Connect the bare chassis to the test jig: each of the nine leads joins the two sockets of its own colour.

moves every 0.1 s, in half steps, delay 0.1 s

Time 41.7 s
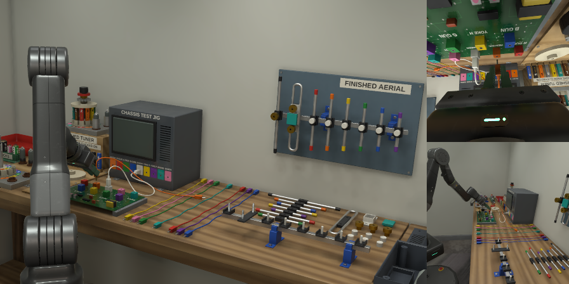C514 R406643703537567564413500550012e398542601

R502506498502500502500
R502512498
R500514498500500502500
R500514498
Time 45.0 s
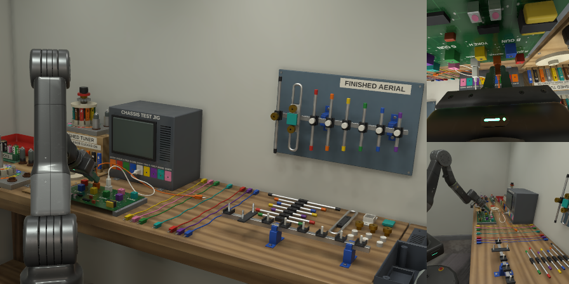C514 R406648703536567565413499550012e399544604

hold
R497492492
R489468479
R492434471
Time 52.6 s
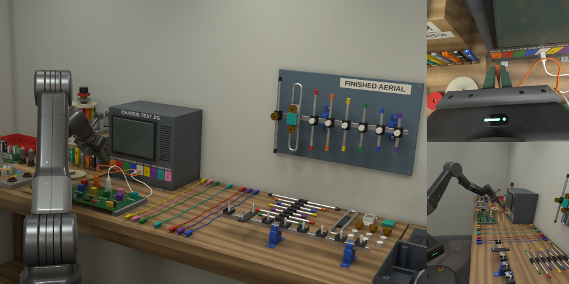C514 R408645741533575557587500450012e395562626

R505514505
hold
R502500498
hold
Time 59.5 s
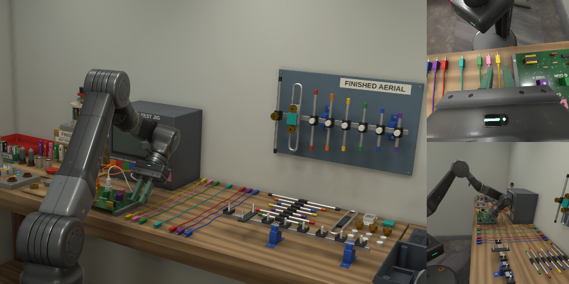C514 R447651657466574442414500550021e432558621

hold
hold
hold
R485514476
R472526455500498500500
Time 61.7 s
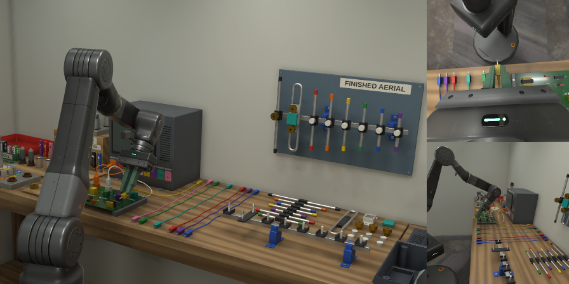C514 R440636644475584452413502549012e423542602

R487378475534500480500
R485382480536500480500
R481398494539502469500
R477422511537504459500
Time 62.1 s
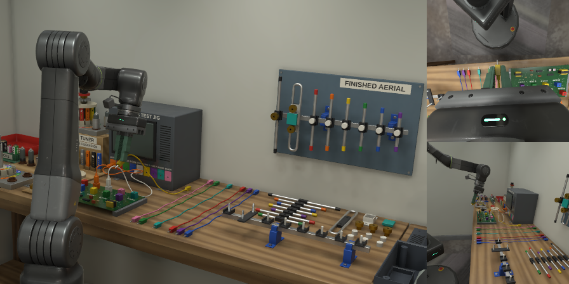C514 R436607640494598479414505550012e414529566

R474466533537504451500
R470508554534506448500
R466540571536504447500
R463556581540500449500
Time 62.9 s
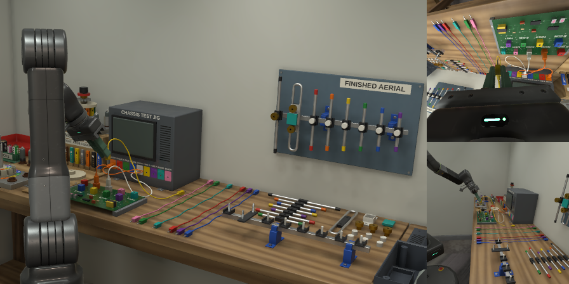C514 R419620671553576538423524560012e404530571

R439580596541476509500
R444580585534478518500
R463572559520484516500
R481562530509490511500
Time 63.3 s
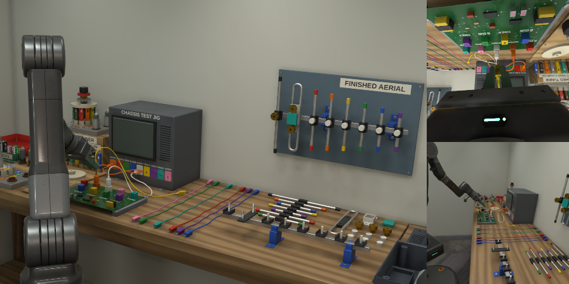C514 R407635688540567563414503551012e400535587

R495548511
R502536502
R502520498
hold
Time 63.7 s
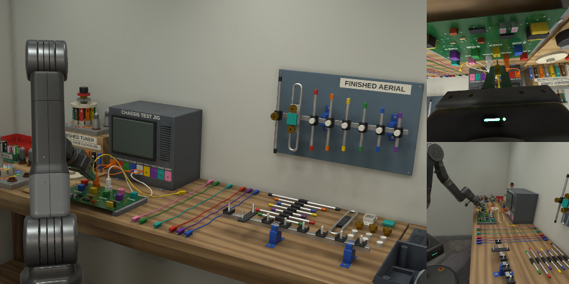C514 R406643690537567565413500550012e400538593

hold
hold
R502502500
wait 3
R502504500500500502500
R502508500
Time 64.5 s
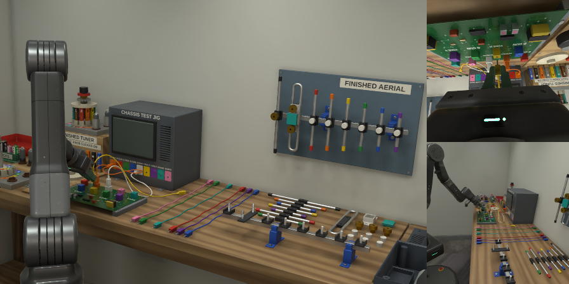C514 R407643690537567564413500550012e400538593

R502512500
R502512500
R502512500
R500512498
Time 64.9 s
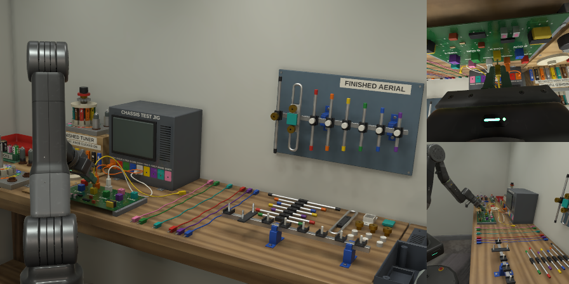C514 R407645690537567564413500550012e400538594

R500516498
R502516500
R502516500
R502518498
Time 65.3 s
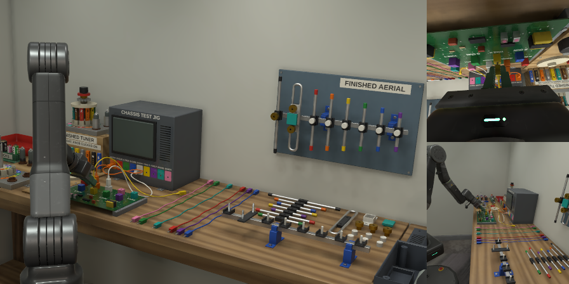C514 R407647690537567565413499550012e400539596

R502522498
R502524500494500503500
R502526500
R502526498494500503500
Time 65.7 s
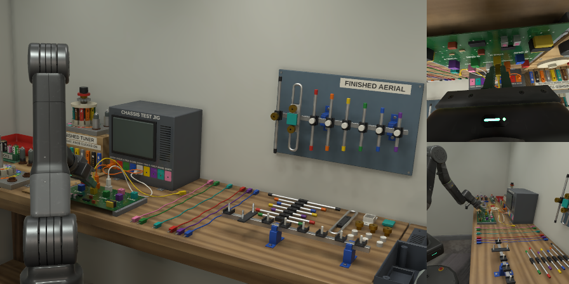C514 R407648690537567565413500550012e400540597

R502530498
R500502500500500500500
R502502500498500500500
hold
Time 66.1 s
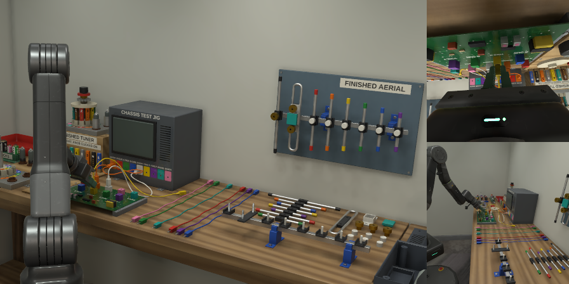C514 R407649690537566565413500550012e400540597

hold
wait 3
R502498498
hold
hold
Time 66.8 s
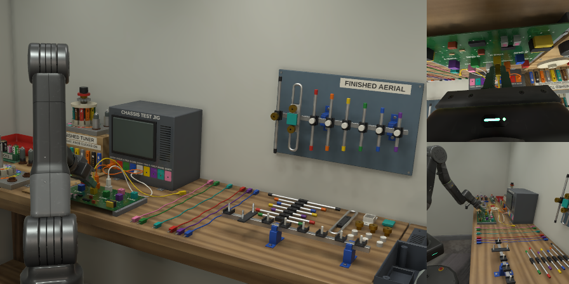C514 R407648690537567565413500550012e400540597

R502502498500500500500
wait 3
R500502498500500500510
R500502498500500500509
hold
hold
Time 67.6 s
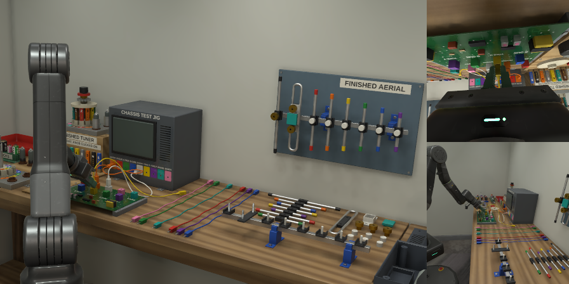C514 R407649690536567565413499549020e400540597

R502498498
R496478486500502500500
R489452473
R497420476500500498500
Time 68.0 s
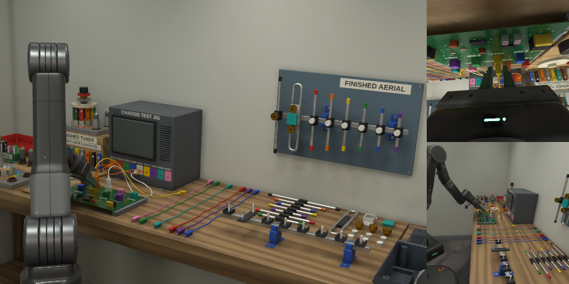C514 R406645688537567564413500550021e400537591

R517396492500500496500
R537398506493492489500
R548418512483482478500
R558446515474472465500
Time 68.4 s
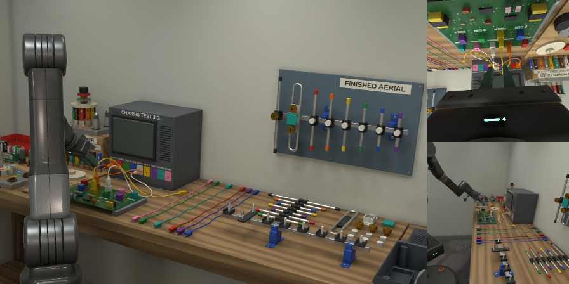C514 R410625687538567564411507546021e404532578

R560472517466462454500
R562494517459456446500
R564506517455452445500
R566514516453448445500
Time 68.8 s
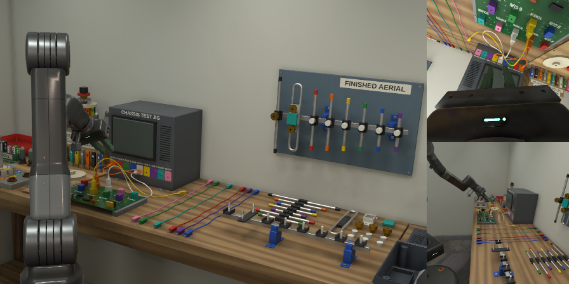C514 R422619690543569558410540519021e405532579

R565516518451446447500
R564518517449446448500
R564516517448446450500
R564516517448446452500
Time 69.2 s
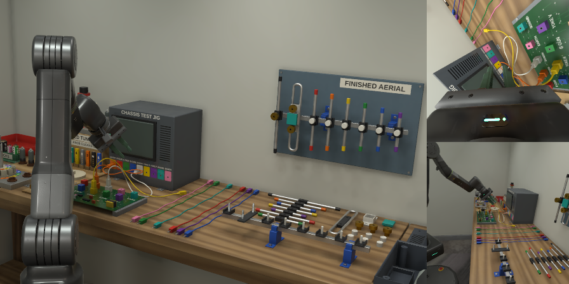C514 R438623695550571550441570460021e408535588

R562516517446444454500
R562516517444444456500
R564516517445442458500
R564518517445442460500
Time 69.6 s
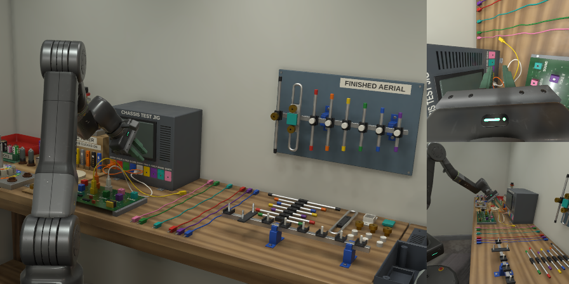C514 R449625698554573543482560422021e410538595

R565522518443440462500
R567536520443440464500
R571552520446444466500
R558574515463460476500
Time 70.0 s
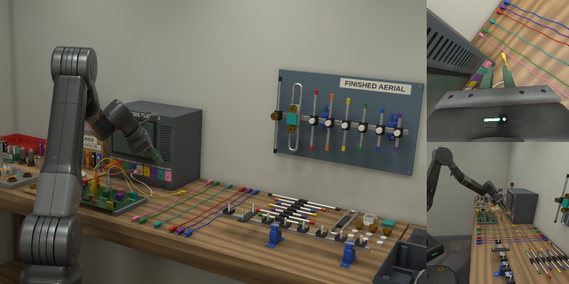C514 R466632703557574536538515409021e417545607

R537588510483482490500
R516578502
R506554499
R500528498
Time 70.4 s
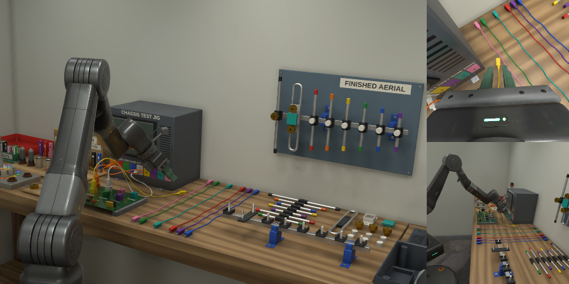C514 R473648705558574533550500413021e421551616

hold
hold
hold
hold
R524514513
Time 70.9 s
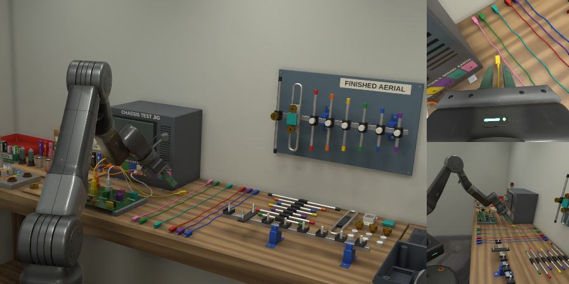C514 R473650705558574533550500413021e421551616

R545528525
R543536521
R524530513
R513522507
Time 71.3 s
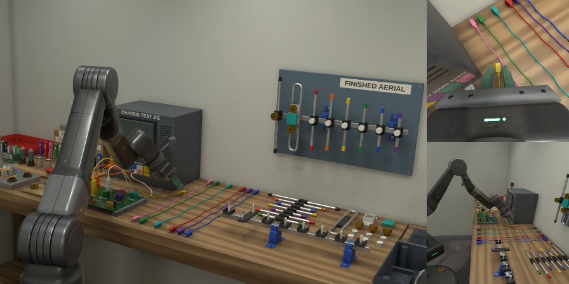C514 R479655709558574533550500413021e425556621

R508514501
hold
R500502498500498500479
hold
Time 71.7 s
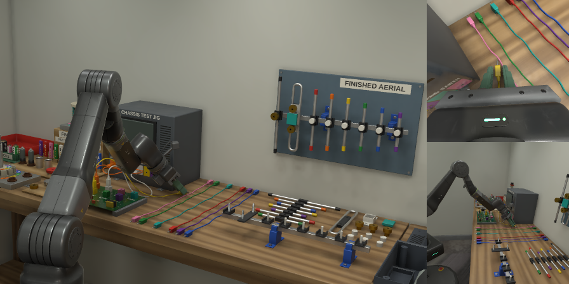C514 R481658710558574533550500413021e426558623

hold
hold
hold
hold
R496468497500496500500
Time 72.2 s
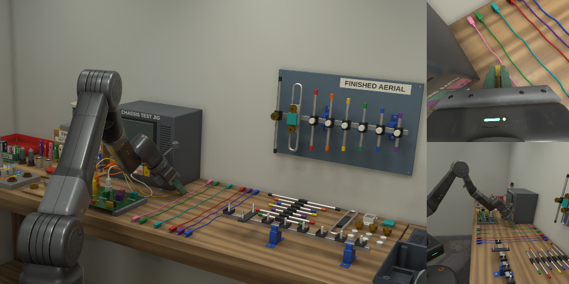C514 R481658710558574534550500414012e426558623

R489434489498490502500
R466410470498476502500
R442404456496462502500
R424400457498454502500
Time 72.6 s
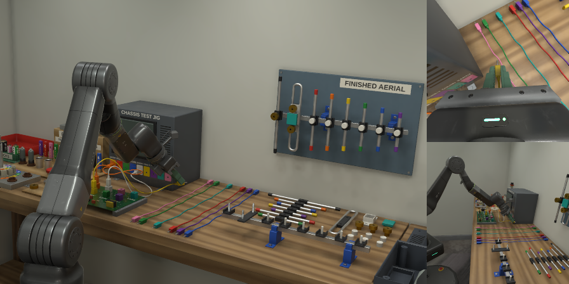C514 R476644706552575540561500421012e422546608

R412412474502454500500
R403452518504460500500
R400496560502470500500
R409538581500480500500
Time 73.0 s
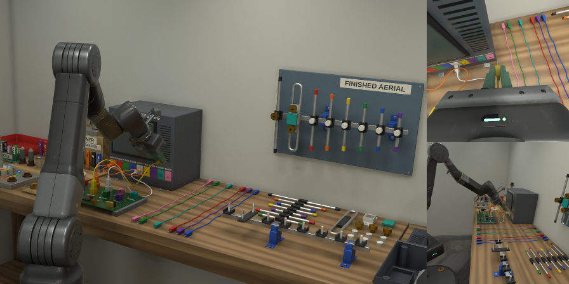C514 R457629705537575555583500444012e415540599

R421562578500488500500
R449572562
R475566543
R493550527
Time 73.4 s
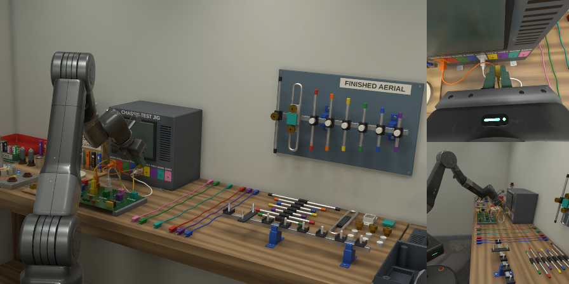C514 R443640719534575557586500450012e412547610

R502534514502500500500
R505516505
hold
R502500498
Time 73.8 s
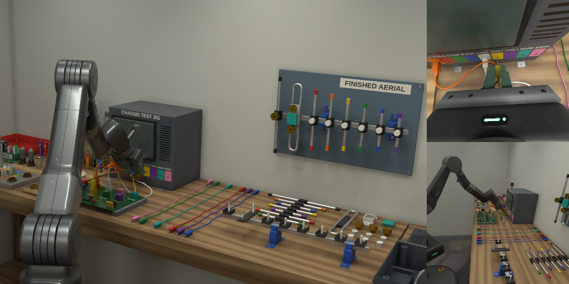C514 R443647724533574558587500450012e412551617

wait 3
R502502500
R504502503500498500500
R507500507
R507500507
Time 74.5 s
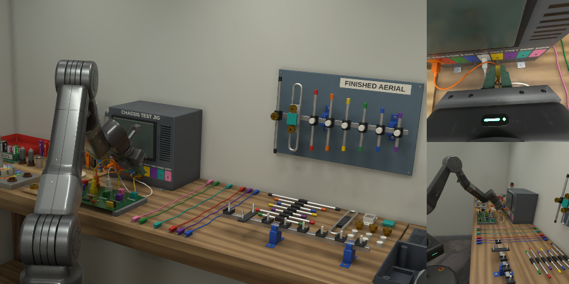C514 R443648724533574558587500451012e413552617

R507500507
R507502507
R507502507
hold
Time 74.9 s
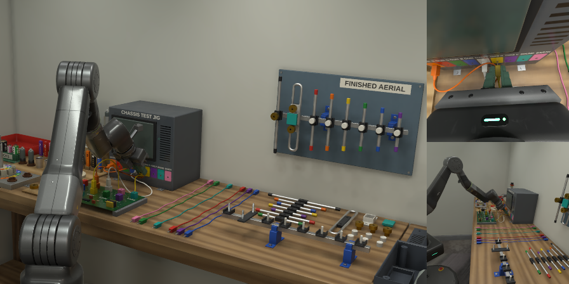C514 R444647726533574558587500451012e413553618

hold
hold
R502500502
R505500505500500498500
R507500507
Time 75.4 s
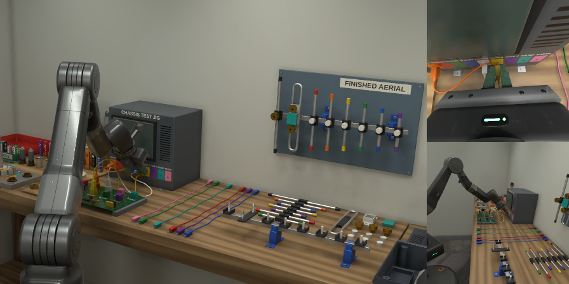C514 R445647727533575558587500451012e413553619

R507500507
R507500511
R510500513504502498500
R512500517
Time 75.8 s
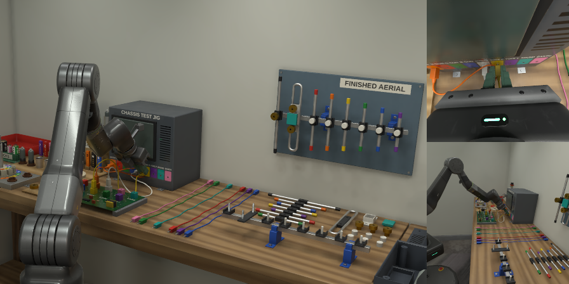C514 R445647728533575557587499451012e413554620

R512500517506500497500
R512500519
R515500522506500497500
R502504500500500500500
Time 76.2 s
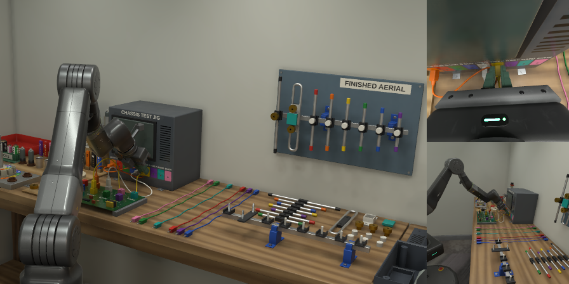C514 R446648728534574558587499450012e413554620

R502502500
hold
hold
hold
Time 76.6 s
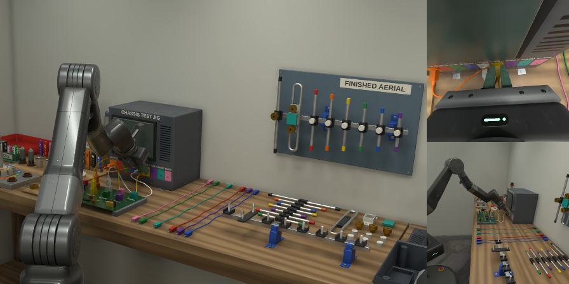C514 R446647728534574558587499450012e413554620

R504502502
hold
R504500500502500500500
R502500498
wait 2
R502500498500500500510
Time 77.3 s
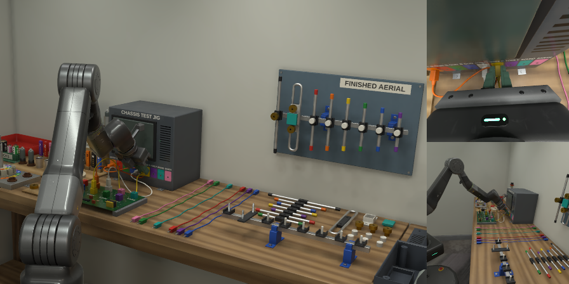C514 R446648728534574558587499450012e413554620

hold
hold
hold
hold
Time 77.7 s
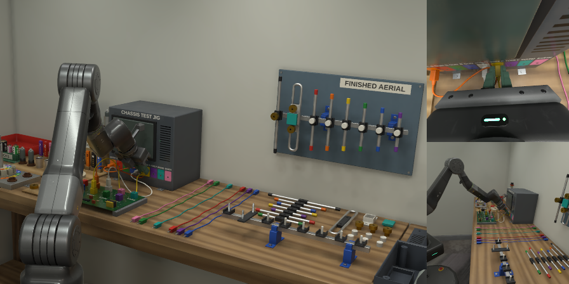C514 R446648728533574558587500451016e413554620

hold
R497494494
R491470479
R487442461500502500500
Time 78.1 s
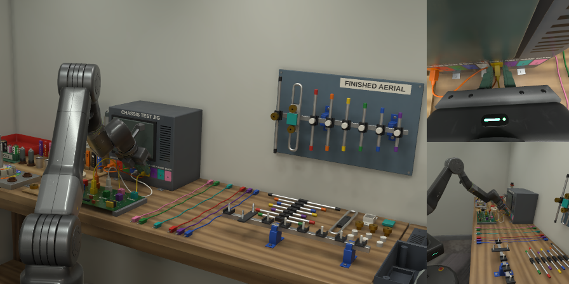C514 R445646727534574558587499450022e413552617

R494414448501512506500
R505408443502528516497
R513436436502552532500
R514474432501572544500
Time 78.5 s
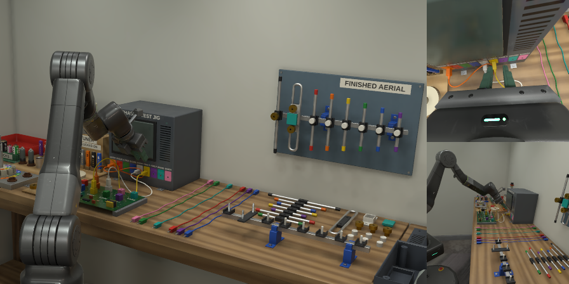C514 R445629717536576554578507438022e412542603

R514500434501584546500
R514510434499586544500
R515516436499588540500
R513516436496590537500
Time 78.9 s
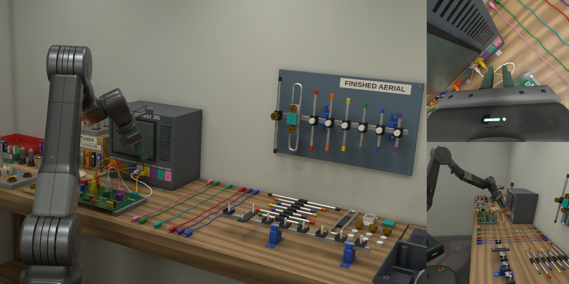C514 R448628704535587536532525409019e412541601

R511516438496590533500
R511516438493590529500
R509516437491590527500
R509516437489590525500
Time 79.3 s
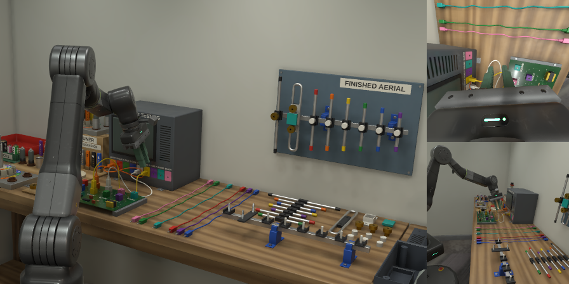C514 R450631691528595512463523410019e414541601

R509514439484588520500
R507514441482588518500
R507514441478588515500
R507512439473586511500
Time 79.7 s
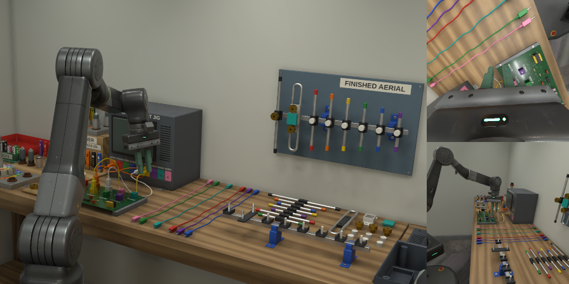C514 R451634678512599488412505452019e418542603

R505514439469584510500
R505514439467580508500
R505518441461576507500
R503524443454568505500
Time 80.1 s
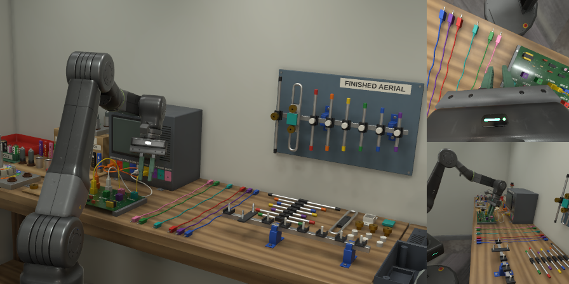C514 R453637663487592464402494520019e427547608

R502546449453546510500
R501562462459526513500
R501558478475512509500
R501542490490504503500
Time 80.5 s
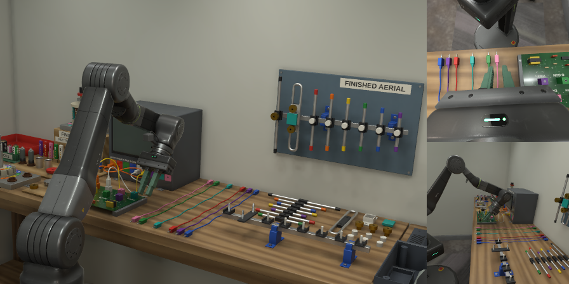C514 R453647654467576444413500550019e434556618

R500522496
hold
R500502500
hold
hold
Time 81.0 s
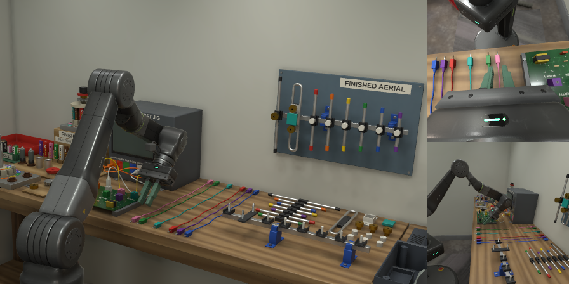C514 R453651654466574442414500551019e434557620

R497504494
R485516476500498500500
R471528457
R473532459500498500500
R485528472
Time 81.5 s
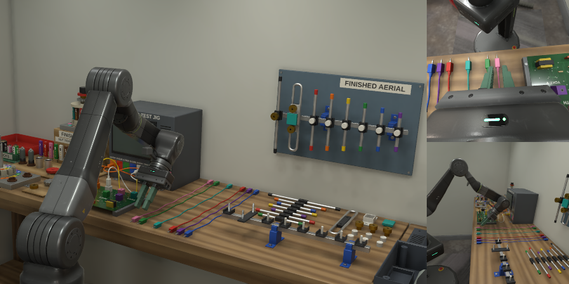C514 R449655648467574442413500550019e432555618

R492522485
R497514492
hold
R500502498500500500481
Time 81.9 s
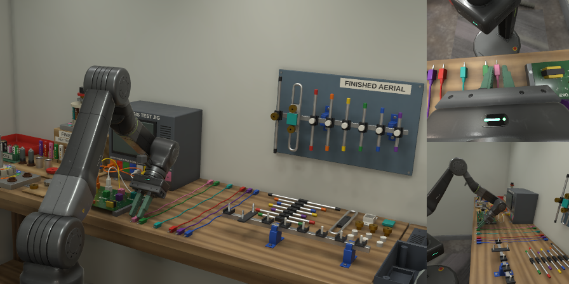C514 R448658645467574442413500549019e432555618

hold
hold
hold
hold
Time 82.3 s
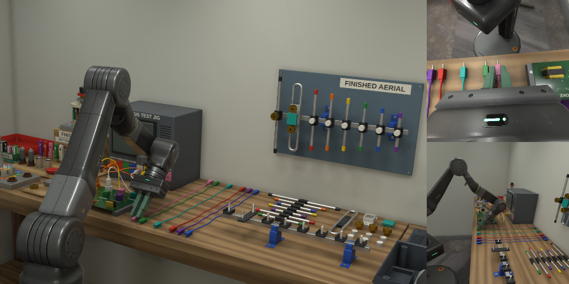C514 R448658645467574442413500549012e432555618

hold
R497468492502500500500
R492434487505500495500
R489402479515498488500
R487386475522498483500
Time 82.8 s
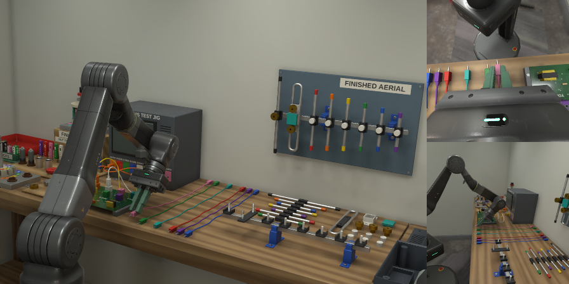C514 R447649644469577444413501549012e428547608

R487376473528498481500
R487378473530500480500
R487378475534500480500
R488380481538500477500
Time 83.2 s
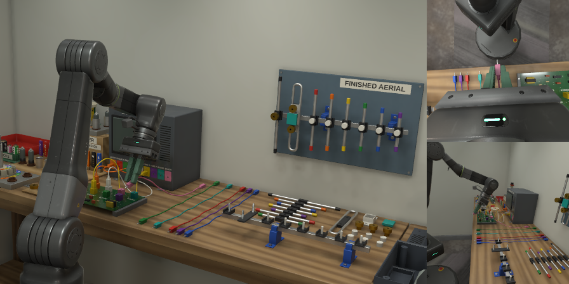C514 R444622638482591462413503549012e419532579

R487400495538502467500
R488428514537504457500
R490468535534506450500
R494504551534506444500
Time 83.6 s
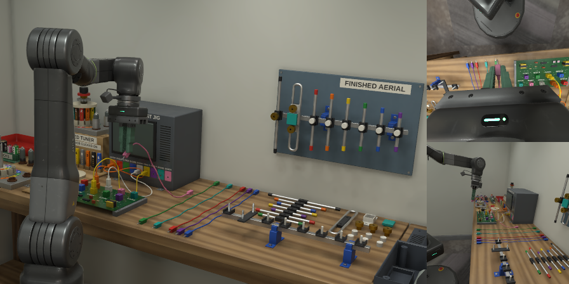C514 R441603639508599489416512552012e412528557

R494534567536504443500
R491550580538500447500
R489562590543492453500
R486568598548486460500
